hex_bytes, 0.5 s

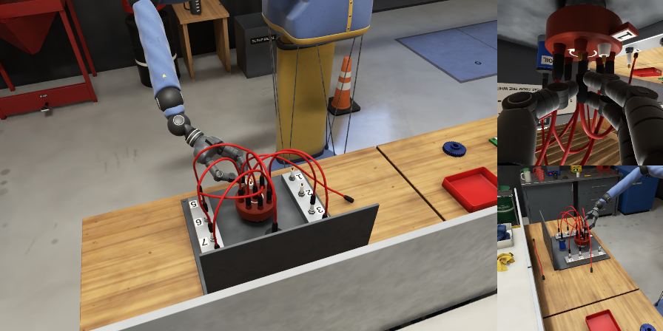R -65 831 871, 74 44 -51, 57 -1 82, 5, tips 0 -13 175, 15 13 176, -15 16 178. Base. Camera 1003, -3 67 74, 100 4 0

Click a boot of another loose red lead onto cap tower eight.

8067DC8117F27997EBFFF800800800800800800800800800800800800
